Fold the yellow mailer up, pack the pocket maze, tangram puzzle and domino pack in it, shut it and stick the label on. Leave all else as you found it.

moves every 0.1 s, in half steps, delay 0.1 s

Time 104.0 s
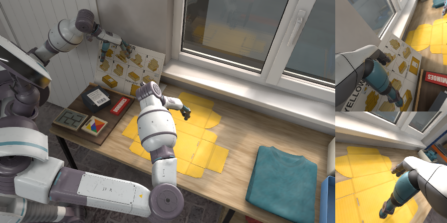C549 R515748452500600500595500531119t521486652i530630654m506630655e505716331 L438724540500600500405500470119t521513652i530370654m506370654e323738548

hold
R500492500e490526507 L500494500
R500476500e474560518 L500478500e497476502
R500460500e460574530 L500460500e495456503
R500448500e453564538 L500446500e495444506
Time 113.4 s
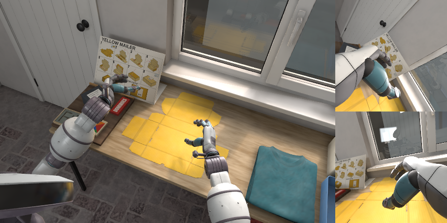C549 R543754436448559562550462578079t521509654i530608655m506609654e569741268 L465712472581528551556484419087t521494654i530389655m506386654e365765370

R570522502478498513500t500501500i500499500 L517592525499554523500t500501500i500501500e402448527
R569522501479498512500t500501500i500498500m500495500 L511594519499550520500i500501500m500502500e411444530
R568520499479498512500t499501500i500497500m500495500 L507594517499548520500t500498500
R566522500478496513500m500495500 L504598517499548520500t500497500i500501500m500501500
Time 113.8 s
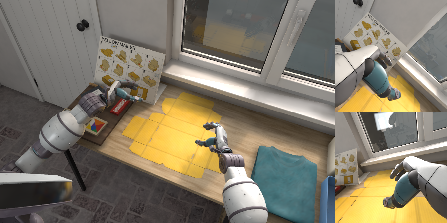C549 R556758436441562552551479583072t522513653i530604655m506606654e578725272 L470730475589541519525491404087t521496653i530389655m506388654e347755376

R566520500479496512500i500495500m500495500 L504594517499548520500t500491500i500505500m500502500
R567522502479498512500t500503500i500495500m500495500 L505596518499548520500t500499500i500502500m500503500
R566524500479498512500t500503500i500495500m500495500 L507592517498546518500t500494500i500504500m500503500
R567522502479498512500t500503500i500496500m500495500 L507592517498546518500t500501500i500501500m500501500
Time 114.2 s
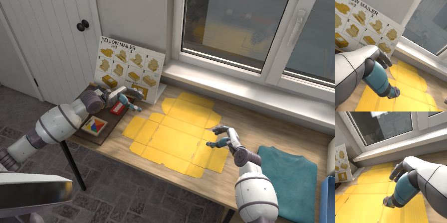C549 R569763435434563542550496586062t521516654i530598655m506600655e578724277 L472749477584553490493492401078t522490653i530392655m506390654e339743384

R562522501481498511500t500504500 L509586516498544518500t500501500m500501500
R542512500487500506500t500504499i500496499 L505554511499530513500i500499500
R514506500495500503500t501513498i500491499m500496499 L502520503
Rt500501500i501500500m500499500 L497500500
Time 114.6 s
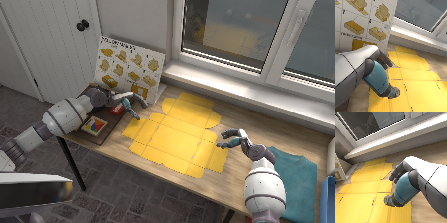C549 R581767435428561533549511587053t521521653i530594655m506595654e576723284 L473766479572561467467489406078t522491653i530393655m506392654e346738391

Ri500503500
R500500500499500498500
Ri500502500
L501504502
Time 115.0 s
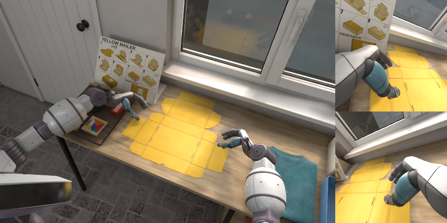C549 R581766434428561533549511587050t521523653i530594654m506594654e576723285 L473766479572561467467489406078t522491653i530393655m506392654e346738391

L501502502
hold
hold
hold
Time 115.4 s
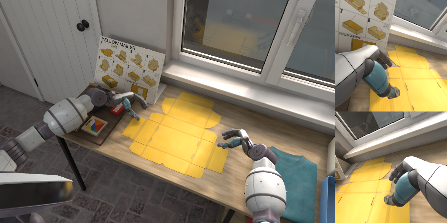C549 R581766434428562532549511587051t521522653i530594654m506594654e576723285 L473766479572561467467489406078t522491653i530393655m506392654e346738391

R500522500 L497524502
R500542503 L492546503
R500552503e486518512 L492554503
R500540503e490512510 L496542505
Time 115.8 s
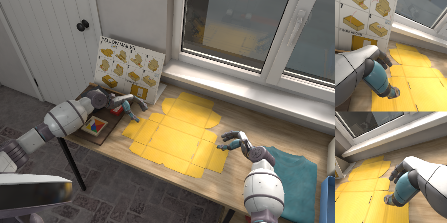C549 R581772435428562532549511587051t521522653i530594654m506594654e575725286 L472772480572562467467489406078t522491653i530393655m506392654e347739390

R502532499e492510506 L497532502
R499526498 L497528500
R500514500 L498516501
Rm499502501
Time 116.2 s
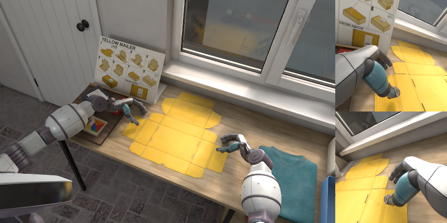C549 R581777435428562533549510587051t521522653i530594654m507593654e573727287 L471778480572561467467489406078t522491653i530393655m507392654e348742389

Rm498502501
Lm498500500
R498512497 L500506497
R492510481m497503501 L492504481
R484508463 L485502464m498500501
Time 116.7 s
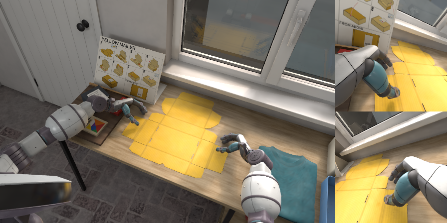C549 R581777435429562533549510587051t521522653i530594654m507593654e573727287 L471778480572561468467490406078t522491653i530393655m507393654e348742389

R476508448 L477502450
R473508441 L476504441m498502501
R473508436497498502500m498498501e522492431 L472504439
R471510435e521488429 L473506436e439496472
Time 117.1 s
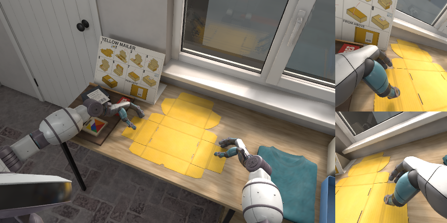C549 R577776426429562534549509587053t521522653i530594654m506597655e576727276 L467778471572562468467490406079t522491653i530393655m506391655e339743384

R470510433m498497501e520486430 L473506436497500500500m499503500e441494471
R470510433m498496500 L471508435
R472510432m499496500 L471508435
R470510433 L471508435
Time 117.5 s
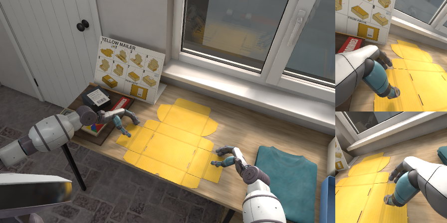C549 R572776414429562534549509587053t521522653i530594654m505596655e580725261 L462778459572562469467491406078t521491653i530393655m505392655e327743378

R470510433m499497500 L471506435
R470508433m499497499 L471508435m499502499
R470508433e512472440 L473508433
R473508436e511470446 L474508438
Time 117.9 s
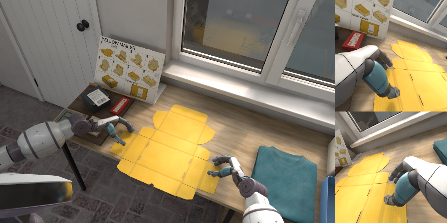C549 R566776401429562533549509587052t521522653i530594654m505594655e582721248 L456777446572562469467491406078t521491653i530393655m506393655e316741371

R483506458 L483506458m499501500
R494506485 L493500483
R511496516 L503474505
R523486533497500502500m500500501 L510446510500502503500
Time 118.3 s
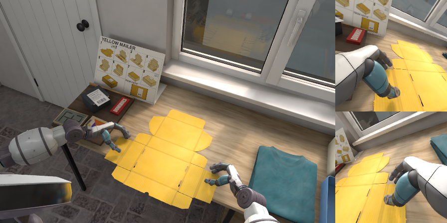C549 R562777392429562533549510587051t521522653i530594654m505593654e584717240 L452777437572562468467490406078t521491653i530393655m506393654e309740367

R522482531491506511500m500502501 L532448487514514512500m500499501e515480531
R513488518485512520500m501502500 L554474452528530522500
R508494511482516523500 L569490435536538526500m501499500
R505498511480516524500 L570494432537540528500
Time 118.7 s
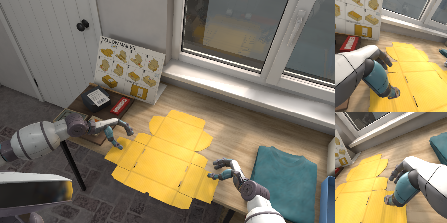C549 R566774397425558532551519584051t521522653i530594654m505593655e584718246 L458770434564570467458496409078t521491653i530393655m505393655e313737372

R504494512480514524500 L572494432537540528500
R502494510480514524500 L570494432537538528500
R504496509480516524500 L568496430536538526500
R506496508482516523500 L570494429537540525500e573500544
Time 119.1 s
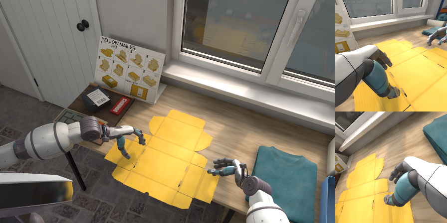C549 R566772400419549533554539575052t521522653i530594654m506594654e584717249 L471770420540588474435507425078t521491653i530393655m506393654e324739380

R504496509482514523500 L570496429537540528500
R504494512480514524500e503492518 L570496429537538528500
R504496512480514524500e502490520 L568500430537538528500
R504496509482514523500 L565506435534536525500
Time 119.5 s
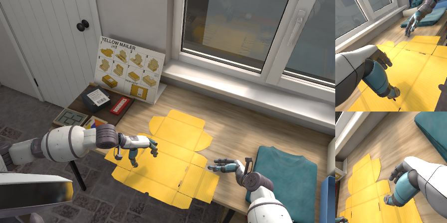C549 R567771402415539536553558562052t521522653i530594654m506594654e585716253 L485770406517598491415510448078t521491653i530393655m506393654e341739389

R502498506490510514500 L556526454520526518500
R501500502496504505500 L542544473505512511500
L523536491
L508516497498500501500
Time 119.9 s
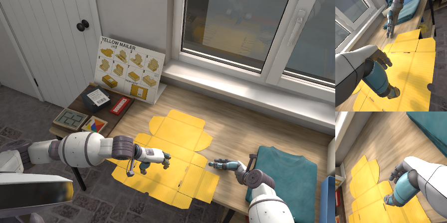C549 R568770403414532539550568554052t521522653i530594654m506594654e585716255 L496775397503600505406505466078t521491653i530393655m506393654e357741392

hold
hold
hold
hold
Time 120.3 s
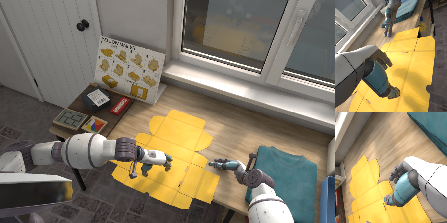C549 R567770403414532539550568554052t521522653i530594654m506594654e585715255 L496777396503600504406504466078t521491653i530393655m506393654e358741392

L500498500
hold
hold
hold
L502518496
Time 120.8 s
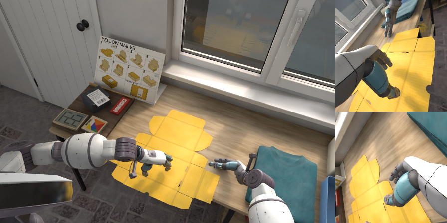C549 R567770403414532539550568554052t521522653i530594654m506594654e585715255 L496776396503600504406504466078t521491653i530393655m506393654e358741392

L503532493503502498500
L500530490514502492500
L495514489528500488500
L494508487535500483500
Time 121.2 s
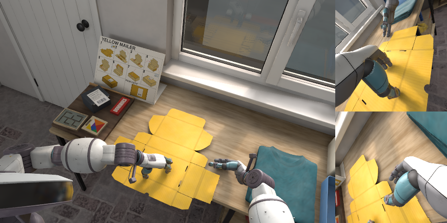C549 R568770403414532539550568554052t521522653i530594654m506594654e585715255 L497781395506599510406509467079t522492653i530393655m506393654e357744390

R496500501 L494506485538500481500e466530465
R472500512500500503500 L495506486539500482500e468534461
R447500525501500504500 L496506488536500485500
R432500533503500505500 L497506492524502488500
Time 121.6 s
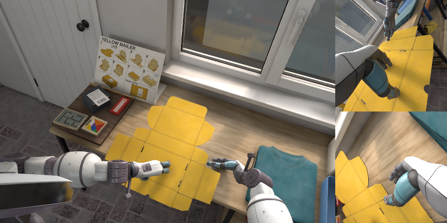C549 R564770405413531539549569554052t521522653i530594654m506594654e585716256 L496781394517592535408527471079t521492653i530393655m506393654e351750383

R430500532503500505500
R431502531502500506500
R431502531502500506500e492510527
R431500531502500506500
